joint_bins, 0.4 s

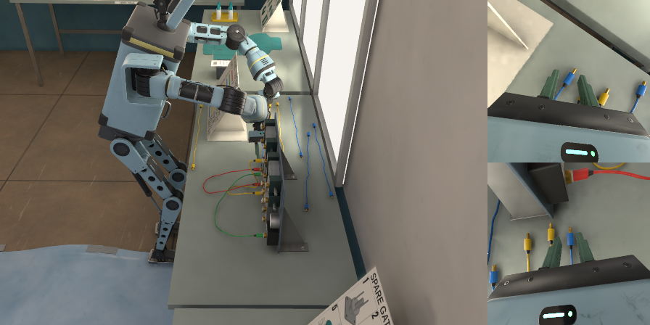R joints 108 19 -123 86 71 -92 158, 505 -243 30, 7 -64 -76, -99 -10 0, 29. L joints 108 12 -128 64 92 -92 163, 522 256 28, -23 61 -76, 93 36 0, 37. Torso joints 446. Base. Camera 392 -1839 1218, 2 80 -61, 100 -1 1

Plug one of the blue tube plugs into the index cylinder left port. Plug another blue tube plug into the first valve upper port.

122 127 127 122 124 131 127 67 117 130 140 122 114 124 126 86 128 128 128 128
